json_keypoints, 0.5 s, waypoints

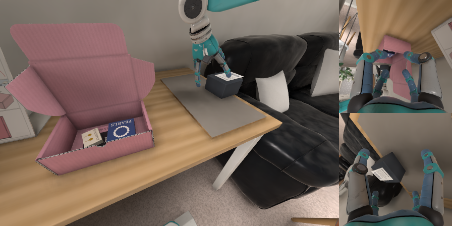R 475 -371 888, 0 -53 -85, 98 16 -10, 126, tips 0 -73 123, 72 0 123, 0 73 123, -73 0 123. L 389 259 906, 25 -60 -76, 46 76 -45, 50, tips 0 32 123, 31 0 123, 0 -32 123, -32 0 123. Base. Head -26 39. Camera 153 -38 1036, 69 -34 -63, -44 -90 0
{"right": {"points": [475.1, -308.0, 990.0, 403.4, -383.0, 895.3, 546.8, -359.3, 880.5], "thumb": [0.0, -72.7, 123.0], "index": [72.3, 0.0, 123.1], "middle": [0.0, 72.7, 123.2], "ring": [-72.9, 0.0, 123.3]}, "left": {"points": [359.3, 331.3, 997.4, 405.3, 286.2, 890.2, 373.0, 232.6, 921.9], "thumb": [0.0, 31.8, 123.3], "index": [31.5, 0.0, 123.2], "middle": [0.0, -31.7, 123.2], "ring": [-31.8, 0.0, 123.2]}, "base": [0.0, 0.0, 0.000], "head": [-0.458, 0.687]}

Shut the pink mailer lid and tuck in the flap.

{"right": {"points": [508.0, -399.2, 973.9, 435.5, -469.2, 876.0, 581.6, -467.9, 875.9], "thumb": [0.0, -73.3, 123.5], "index": [73.2, 0.0, 123.7], "middle": [0.0, 72.0, 123.4], "ring": [-73.0, 0.0, 123.9]}, "left": {"points": [359.3, 331.3, 997.5, 405.2, 286.2, 890.3, 372.8, 232.5, 922.0], "thumb": [0.0, 31.9, 123.3], "index": [32.1, 0.0, 123.3], "middle": [0.0, -31.3, 123.1], "ring": [-31.4, 0.0, 123.2]}, "base": [0.1, 0.0, 0.000], "head": [-0.456, 0.687]}
